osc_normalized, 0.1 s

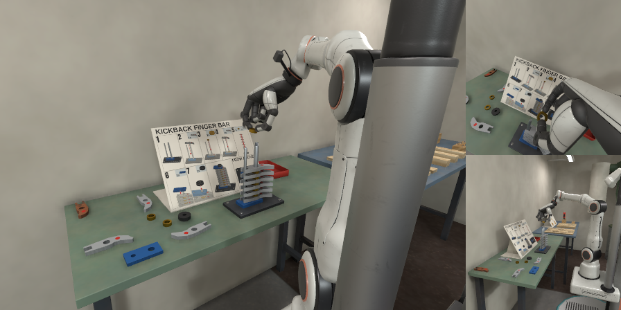R 493 -131 274, -5 32 -94, 100 5 -4, 9, tips 24 45 155, 25 87 156, 9 64 89, -14 61 79, -31 59 72. Base. Camera -156 380 451, 79 -53 -30, -55 -84 2

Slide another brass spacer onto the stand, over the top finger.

[0.004, -0.054, -0.006, 0.002, 0.000, -0.009, 1.00, 0.000, 0.000, 0.000, 0.000, 0.000, 0.000, 0.000, 0.000, 0.000, 0.000, 0.000, 0.000, 0.000, 0.000, 0.000, 0.000, 0.000, 0.000]
